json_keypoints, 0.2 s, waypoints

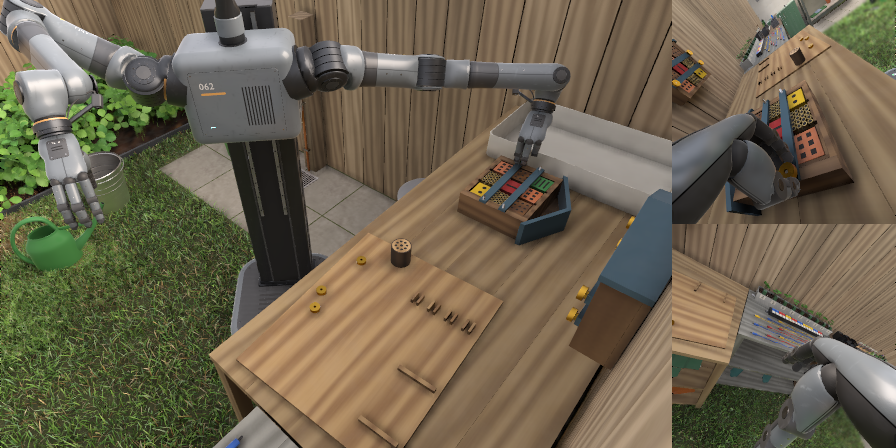R 452 -260 354, 0 1 -100, 94 34 0, 96, tips 17 -13 122, 29 106 123, 6 107 125, -18 107 121. L 54 774 99, 0 -1 -100, -88 48 -1, 20, tips 18 -27 123, 25 -63 125, 6 -64 125, -14 -43 56. Base. Camera 1196 233 946, -73 -1 -68, 3 100 -5
{"right": {"points": [451.2, -260.3, 473.6, 396.9, -279.1, 353.3, 506.2, -240.1, 353.9], "thumb": [16.8, -12.7, 121.9], "index": [29.1, 106.0, 123.5], "middle": [5.6, 107.0, 124.6], "ring": [-18.0, 106.8, 121.1]}, "left": {"points": [53.4, 775.1, 218.8, 36.3, 783.7, 98.6, 71.5, 764.4, 99.0], "thumb": [17.8, -26.8, 123.4], "index": [25.0, -63.1, 124.6], "middle": [5.6, -63.8, 124.9], "ring": [-13.6, -42.9, 56.1]}, "base": [0.0, 0.0, 0.000]}

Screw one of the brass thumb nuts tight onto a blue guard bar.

{"right": {"points": [451.1, -260.7, 473.5, 396.8, -279.4, 353.2, 506.1, -240.4, 353.8]}, "left": {"points": [54.8, 773.8, 217.6, 33.7, 777.5, 97.6, 75.7, 767.2, 97.7], "thumb": [17.9, -26.5, 122.6], "index": [25.0, -66.1, 124.6], "middle": [5.6, -66.8, 124.9], "ring": [-13.5, -43.0, 56.0]}}
